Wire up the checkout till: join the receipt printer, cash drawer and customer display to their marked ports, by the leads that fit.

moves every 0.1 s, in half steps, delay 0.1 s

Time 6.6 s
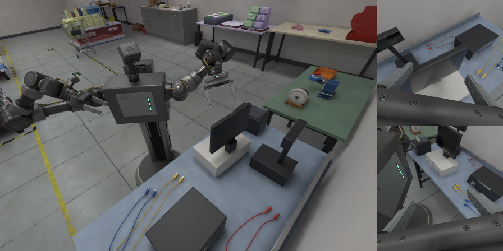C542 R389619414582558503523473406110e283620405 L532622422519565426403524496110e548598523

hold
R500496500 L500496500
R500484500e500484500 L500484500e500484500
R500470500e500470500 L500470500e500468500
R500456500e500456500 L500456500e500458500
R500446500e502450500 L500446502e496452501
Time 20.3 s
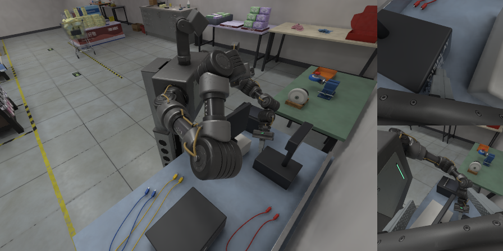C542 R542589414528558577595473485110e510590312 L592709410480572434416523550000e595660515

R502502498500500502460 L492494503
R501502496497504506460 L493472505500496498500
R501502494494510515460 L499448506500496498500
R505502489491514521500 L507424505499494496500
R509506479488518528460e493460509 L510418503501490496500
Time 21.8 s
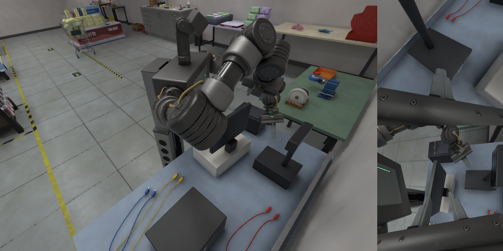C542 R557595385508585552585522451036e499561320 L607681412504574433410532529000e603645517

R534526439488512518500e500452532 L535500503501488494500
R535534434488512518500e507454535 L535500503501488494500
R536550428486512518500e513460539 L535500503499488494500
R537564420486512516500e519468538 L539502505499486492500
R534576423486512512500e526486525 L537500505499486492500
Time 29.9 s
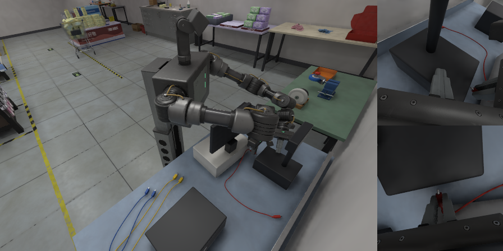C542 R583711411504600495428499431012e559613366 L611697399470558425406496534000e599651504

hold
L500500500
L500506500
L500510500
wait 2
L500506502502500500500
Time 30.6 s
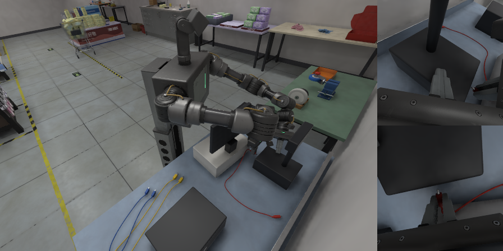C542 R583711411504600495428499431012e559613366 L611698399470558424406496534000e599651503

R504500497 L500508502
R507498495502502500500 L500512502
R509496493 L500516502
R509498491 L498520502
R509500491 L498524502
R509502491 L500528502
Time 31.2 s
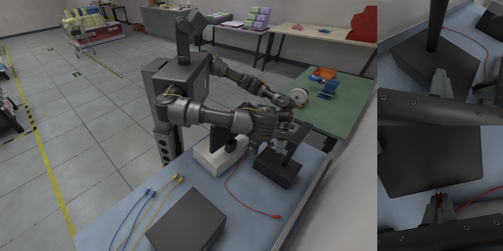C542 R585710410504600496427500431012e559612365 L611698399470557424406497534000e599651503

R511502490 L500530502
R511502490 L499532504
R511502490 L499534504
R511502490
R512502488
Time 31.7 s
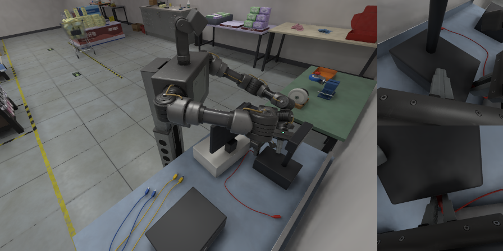C542 R586710409504600496427500431012e559613364 L611698399470556423406497534000e598652504

R514502486
R518500483
R520500481
R521500479 L500536502
R523498475
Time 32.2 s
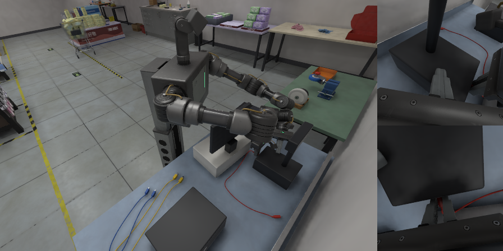C542 R587710408503600498428500431012e558613363 L611698399470556423406498534000e598652504

R521498477
R523498477
R521498477
R524498472
hold
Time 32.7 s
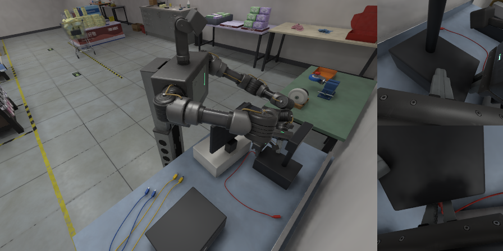C542 R588710407502600498428500431012e558613363 L610698399470556423406498534000e598652504

hold
R523498477
hold
hold
R514498486
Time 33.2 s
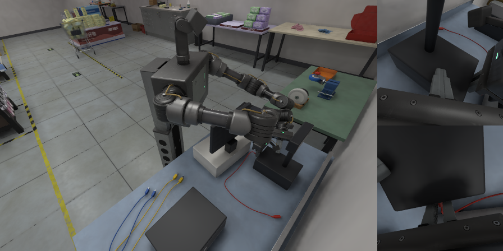C542 R588711406502600498428500431012e558613363 L610698399470556423406498534000e598652503

R504498497
R500498502
hold
hold
R502502500
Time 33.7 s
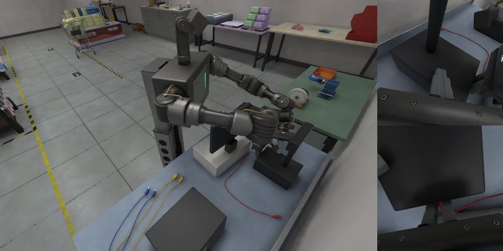C542 R588711406504600496427500431012e558613363 L611698398470556423406497535000e599652503

hold
hold
hold
R504502497
hold
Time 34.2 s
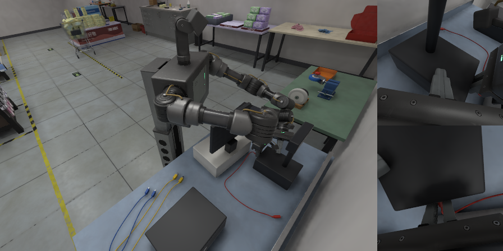C542 R588711406505600496427500431012e558613363 L611698399470556423406497535000e598652504

hold
hold
hold
R504502499500500500525
hold
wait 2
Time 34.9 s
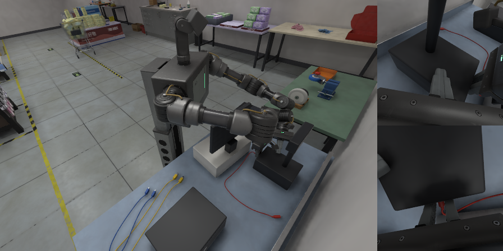C542 R588711406505600496427500431033e558613363 L611698399470556423406497534000e598652504

R504504497
hold
R500492500500498500500 L501530508
R497464505499496496500 L504518514508496499500
R490438501501492490500 L507498519505490495500
R482418490499484482500 L507470521503486494500
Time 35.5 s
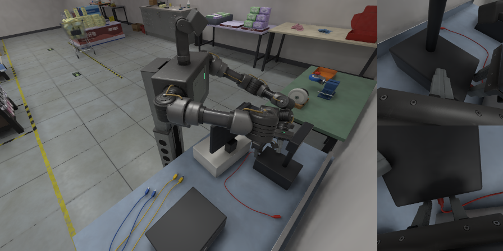C542 R587704407509600496430503429037e558608361 L612698401473557423405498531000e598653507

R474418471499480476500 L504444516499484492500
R469434450500478474500 L497432508499484490500
R466460428500476474500 L490434501497484490500
R469486411500476474500e426496389 L489440493497484492500
R473500407498478474500e416514389 L488448489497486494500
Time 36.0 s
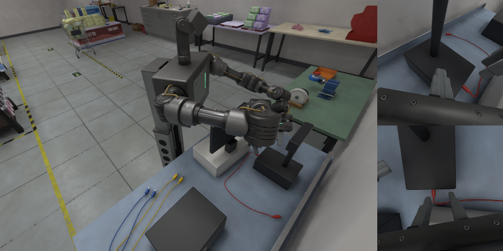C542 R580689395530595499446516418037e545598339 L611684403488557419402505519000e599653517

R475506411499480476500e408528394 L486452488497488494500
R479508420497482480500e404530406 L484458488497490492500
R484508428498484484500 L484460488497490492500
R490506431496486484500 L486462490497490494500
R493506432496488486500 L488462489497492494500
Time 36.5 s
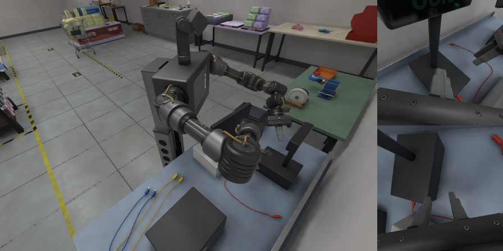C542 R575690373547588504464523410037e520606316 L608672400500556417401511508000e600651516

R497504432496490488500 L488462489499492494500
R498502430494490489500 L488460489499492492500
R501502423492490487500 L486458490497490490500
R505500419490488487500 L484454488497488490500
R512500412486488490500e430506479 L484450486496488488500
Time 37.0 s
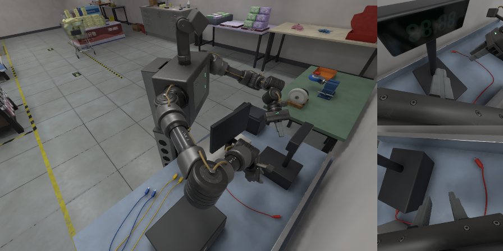C542 R575691352557582504477521405037e496612305 L604660397512553416402519498000e602647512

R519504402484490490500e441506484 L484444484498486486500
R525512402482490488500e452510489 L484444484498486486500
R528528409482488486500 L486446484496488486500
R526544426482488488500 L488458488496490488500
R525558448482490490500 L493470493499492492500
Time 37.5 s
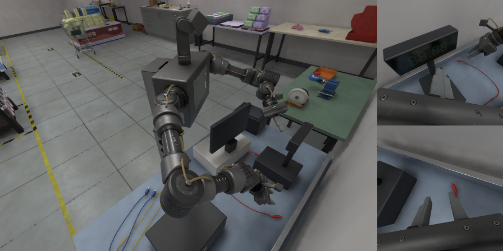C542 R581695330564577499487509401037e486616302 L600647393527549417405530487000e604638503

R524560468484492490500 L495482497499494496500
R520554487489494491500 L498492500500496498500
R512538496 L500498500500498498500
R505518503
hold
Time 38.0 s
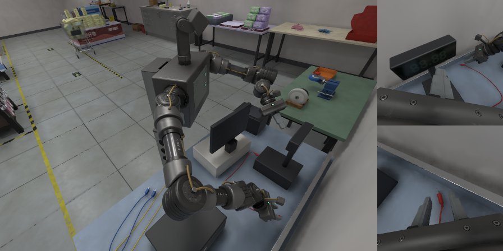C542 R585708323569572495492500400037e489623304 L600643392532548418407533483000e604635500

R501500504498500500500 L498500502
hold
hold
R508518503502490500494
R515534506502482500500
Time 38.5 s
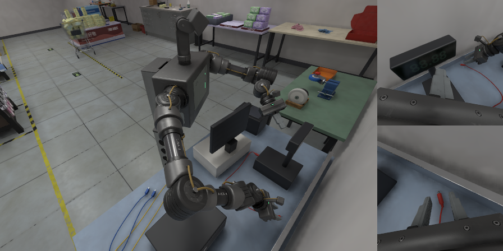C542 R586708324569572495493499400037e490624304 L599643393532548418407533483000e604635500

R515542504500484500500
R512538502500492498500
R508528501
R504518501
R502510502500500500500
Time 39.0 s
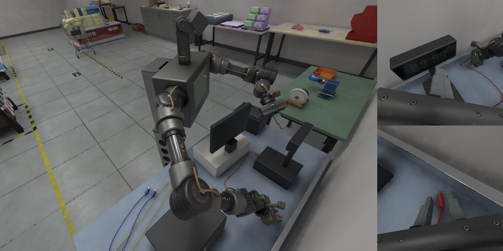C542 R589717325570572502502500400031e493629306 L599644392532548418407533483000e604635500

R502506500
hold
hold
R498500500500500500470
Re504494499
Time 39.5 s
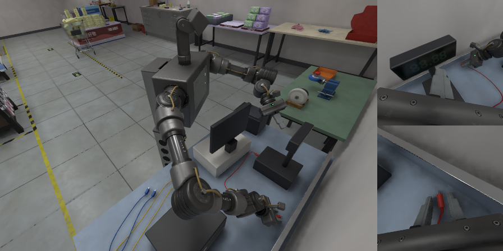C542 R589718325570572502503500400031e494629306 L599643393532548418407533483000e604635500

hold
hold
hold
hold
R500496500
R500474502504500497500
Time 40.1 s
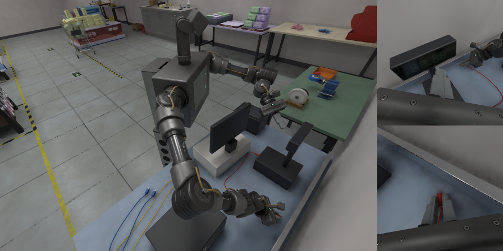C542 R589718325570572502503500400011e494628306 L599644393532548418407533483000e604635500

R503448504505498495500
R503422508509498493500
R506402513513498492500
R507396523515498490500
R512396531515498490500
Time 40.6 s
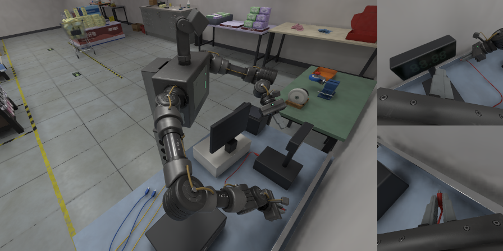C542 R590698327574567509504509400011e487620303 L599643392532547418407533483000e604635500

R517400538515498490500e487462494
R522404541513498490500
R521414533507500491500
R519428522503502494500
R516442512501500494500
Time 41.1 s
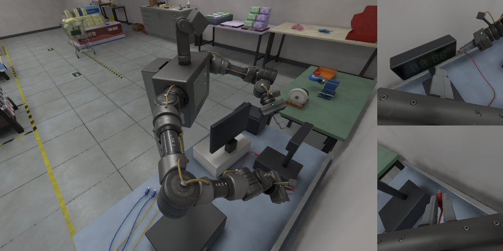C542 R595674336579559515505517402011e485612302 L599644393532548418407533483000e605635500

R511460509499498494500
R506478503
hold
hold
hold
R500496500 L500496500
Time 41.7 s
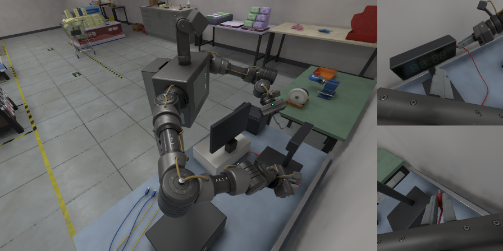C542 R597669337581557515507517402011e485611302 L599644393532548418407533483000e605635500

R500486500e502482500 L500486500e498492498
R500472500e502466500 L500472500e498478500
R500458502e502456500 L500458500e498460500
R500448502e500452500 L498448502e502448500
R500442502e500448500 L498442502e504442497
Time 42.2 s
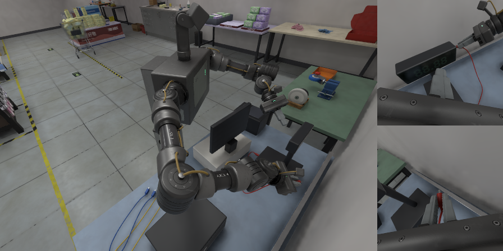C542 R597661337581557515507517402011e485602302 L600635392532548418407533483000e604627500

R500448500e498452500 L498448500e502450498
R498454500e498456500 L500454500e500454498
R500456500e500456500 L500456500e500456500
R500458500e500456500 L500458500e500458502
R500454500e500456500 L500456500e500456500
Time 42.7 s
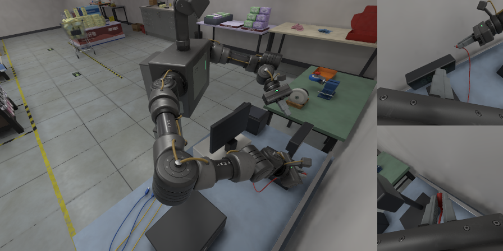C542 R597648337581557515507517402011e485590302 L599622392532547418407533483000e605615499

R498456500e500456500 L500456502e500456500
R498458500e500458500 L500458502e500458500
R500462500e502462500 L500462500e500462502
R500466502e502462500 L500466500e498468502
R500480502e504472501 L500480500e497480505
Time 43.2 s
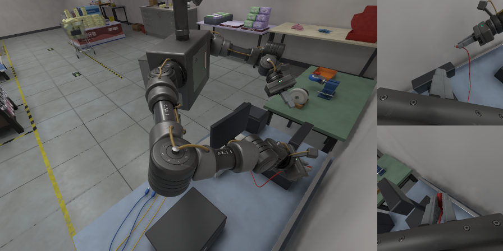C542 R597637337581557515507517402011e485579302 L599612392532548418407533483000e605604500

Le499494504
hold
L500500500
hold
hold
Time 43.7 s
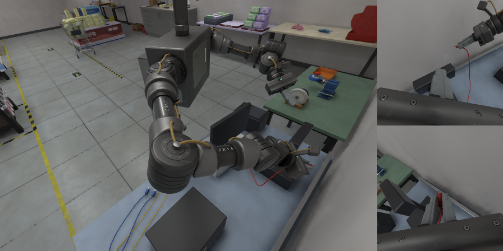C542 R597637337581557515507517402011e485578302 L600611392532548418407533483000e604603500

hold
hold
B498500500
B491500499
B480500498
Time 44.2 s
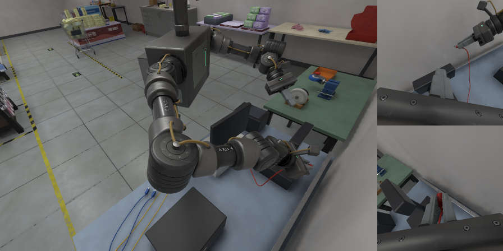C542 R596637337580558515506517402011e484578303 L599611393532548418407533483000e603603500

B468500497
B458500496
B450500495
B444500495
B437500495
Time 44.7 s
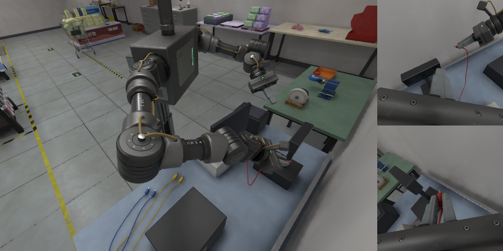C542 R572636344581557514505517402011e461578311 L576611399531547417407533484000e582603507

B433500494
B431501494
B430501494
B432500495
B435500496
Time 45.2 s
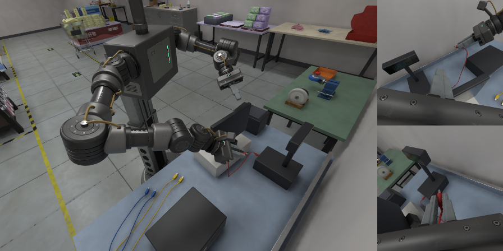C542 R532636356581557512503517401011e424578324 L537611412529547417407533486000e549603518

B441500495
B447500495
B456500496
B464500496
B474500497
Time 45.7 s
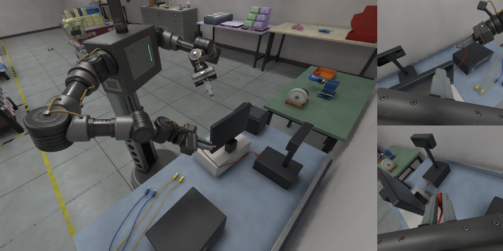C542 R509636364581557511502516401011e397578334 L515611419528547416406533488000e526603526

B484500499
hold
hold
hold
hold
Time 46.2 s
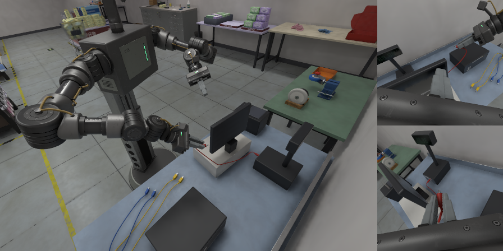C542 R506637365581557511501517401011e393578336 L512611420527548416406533488000e522603527

hold
hold
hold
hold
hold
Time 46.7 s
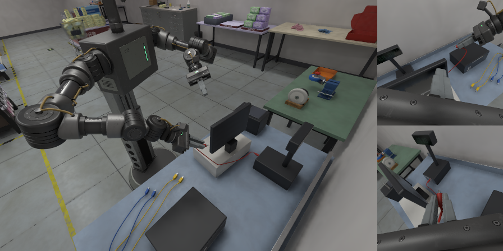C542 R506636365581557511502517401011e393578336 L512611420528547416406533488000e522603527

hold
hold
R494502513500506500500 L503514504502498502500
R491508523500512500500 L506532503507496505500
R489522538500518500500 L513552504509494507500
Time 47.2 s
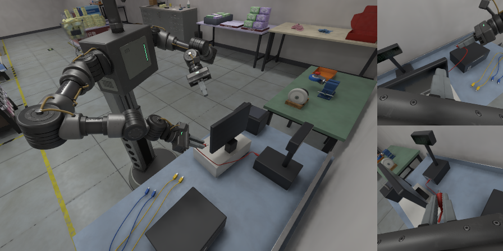C542 R505637367582557507497517401011e394578336 L512614420528550418406532487000e522604527

R488536546500524500500 L515564506507496507500
R485550555500526502500 L519572507505496505500
R484556557500528502500 L519570507505496503500
R482566561498528502500 L519574509505496503500
R482572561498528502500e574554526 L519574507503496506500
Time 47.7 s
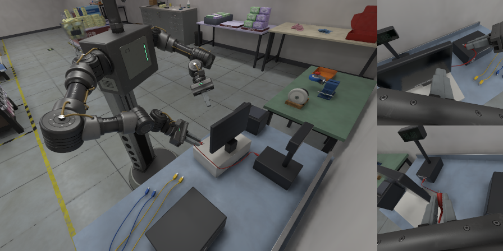C542 R501650381580558488474516405011e405587339 L517632422529555422405528485000e519615532

R483574565499528504500 L521574509503494508500
R483570569499528504500 L523568509501492506500
R488554558499522504500 L518554510501494506500
R495534539498514502500e528596544 L511534507501496504500
R496522527499508504500e496624545 L507520505500498502500
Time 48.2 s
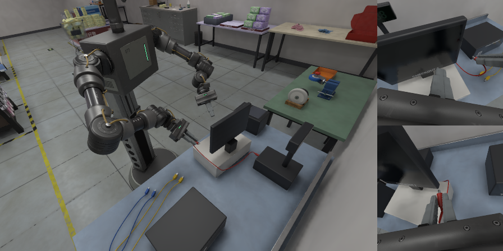C542 R498665396575560472455515412011e423606350 L522648424529558424405523481000e515624537

R493522523500508502500e468648561 L504520501500496502500
R491528523498510502500e452652573 L508524503501496504500
R492532531499512504500e456630575 L511530505501496504500
R494530541499514504500e476594574 L515532508499494504500
R492530547497514505500e494570572 L515534508499494506500
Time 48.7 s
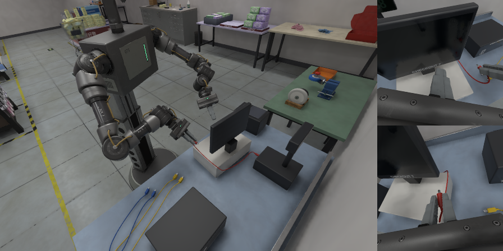C542 R496674405569564464445513417011e414640367 L525656425530559425405519477000e513628540

R491534552497514506500e505558568 L515536508499494506500
R493534549499514506500e511544563 L515534508499494506500
R494534547499512506500e515536561 L513536506499492506500
R495532549499512506500e516530558 L515536506499492506500
R493534551499512508500e517528560 L515538508499492508500
